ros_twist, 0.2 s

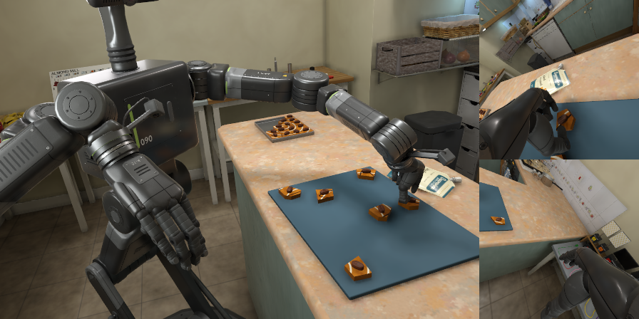R 402 -268 1132, 0 0 -100, 100 0 0, 96, tips 15 -12 123, 21 106 124, 4 106 125, -13 107 122, -28 104 102. L 602 319 943, 0 0 -100, -7 -100 0, 18, tips 17 -23 106, 17 -70 108, 6 -43 74, -10 -40 66, -22 -39 59. Base. Camera 781 -538 1458, -58 69 -42, 79 60 -10

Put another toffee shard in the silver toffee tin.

right_twist: {linear: {x: 0.000, y: 0.000, z: 0.000}, angular: {x: 0.00, y: 0.00, z: 0.00}}
right_gripper: {position: 0.096}
right_thumb: {thumb_x: 0.000, thumb_y: 0.000, thumb_z: 0.000}
right_index: {index_x: 0.000, index_y: 0.000, index_z: 0.000}
right_middle: {middle_x: 0.000, middle_y: 0.000, middle_z: 0.000}
right_ring: {ring_x: 0.000, ring_y: 0.000, ring_z: 0.000}
right_little: {little_x: 0.000, little_y: 0.000, little_z: 0.000}
left_twist: {linear: {x: -0.001, y: 0.009, z: 0.004}, angular: {x: 0.00, y: 0.00, z: 0.00}}
left_gripper: {position: 0.018}
left_thumb: {thumb_x: 0.000, thumb_y: 0.000, thumb_z: 0.000}
left_index: {index_x: 0.000, index_y: 0.000, index_z: 0.000}
left_middle: {middle_x: 0.000, middle_y: 0.000, middle_z: 0.000}
left_ring: {ring_x: 0.000, ring_y: 0.000, ring_z: 0.000}
left_little: {little_x: 0.000, little_y: 0.000, little_z: 0.000}
cmd_vel: {linear: {x: 0.000, y: 0.000}, angular: {z: 0.00}}
